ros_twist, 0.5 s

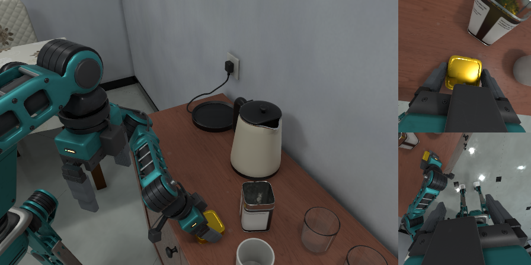R 408 39 328, 0 0 -100, 0 -100 0, 94. L 524 212 21, 38 37 -85, 71 -71 0, 81. Camera 684 -247 716, -27 73 -63, 94 33 -3

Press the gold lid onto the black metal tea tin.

right_twist: {linear: {x: 0.000, y: 0.000, z: 0.000}, angular: {x: 0.00, y: 0.00, z: 0.00}}
right_gripper: {position: 0.094}
left_twist: {linear: {x: 0.000, y: 0.000, z: 0.034}, angular: {x: 0.00, y: 0.00, z: -0.01}}
left_gripper: {position: 0.071}
